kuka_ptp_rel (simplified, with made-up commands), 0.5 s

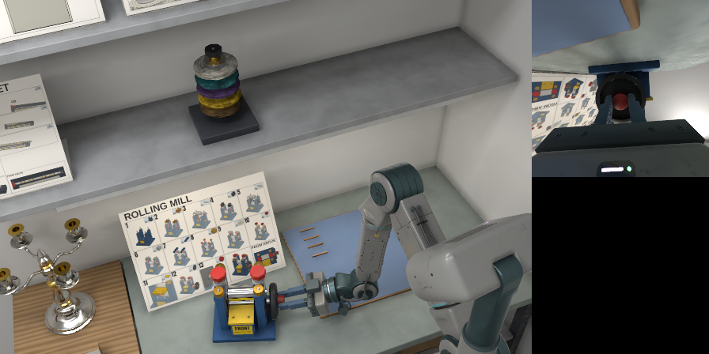R joints -4 53 9 130 121 68 -6, 474 278 71, 32 91 -28, -94 33 0, 27. Torso joints 579. Base. Camera -442 552 1417, 71 -20 -68, -33 -94 -6

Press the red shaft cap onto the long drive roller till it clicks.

PTP_REL {A1 1.07, A2 -0.16, A3 -0.68, A4 1.08, A5 -1.31, A6 0.92, A7 -0.45}
GRIP(0.0)
SET_base({forward 0.2, left 0.0, turn_left 0.12})
